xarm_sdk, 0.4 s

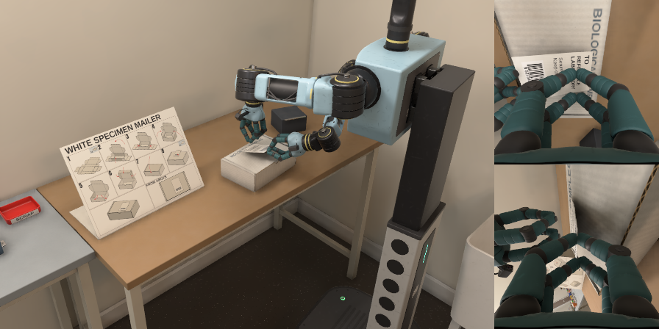R 428 42 114, 89 21 -40, -41 2 -91, 0, tips 19 -5 130, 19 6 131, -19 8 131, -19 -1 128. L 515 44 130, 0 0 -100, 100 -4 0, 0, tips 19 6 130, 19 -7 131, -19 -7 130, -19 6 130. Base. Camera -428 1284 991, 52 -67 -53, -78 -62 1
right.set_servo_cartesian([428.0, 42.5, 114.4, -113.5, 5.8, -79.6])
right.set_gripper_position(0)
right.move_thumb(18.6, -4.6, 130.4)
right.move_index(18.6, 6.1, 130.7)
right.move_middle(-18.6, 8.4, 131.3)
right.move_ring(-18.6, -1.0, 127.7)
left.set_servo_cartesian([515.4, 44.2, 130.2, 179.8, 0.0, 87.6])
left.set_gripper_position(0)
left.move_thumb(18.5, 5.9, 130.5)
left.move_index(18.6, -7.4, 130.6)
left.move_middle(-18.6, -6.6, 130.1)
left.move_ring(-18.6, 6.5, 130.2)
base.move(0.0, 0.0, 0.0)

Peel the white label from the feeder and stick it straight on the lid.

right.set_servo_cartesian([428.1, 42.7, 114.5, -113.5, 5.7, -79.6])
right.move_thumb(18.5, 10.3, 122.5)
right.move_index(18.6, -17.9, 116.7)
right.move_middle(-18.6, -14.3, 117.8)
right.move_ring(-18.6, 15.1, 118.5)
left.set_servo_cartesian([515.5, 45.0, 111.6, 179.8, 0.1, 87.6])
left.move_thumb(18.5, 4.4, 129.9)
left.move_index(18.6, -3.4, 129.0)
left.move_middle(-18.6, -3.3, 128.6)
left.move_ring(-18.6, 3.2, 128.8)
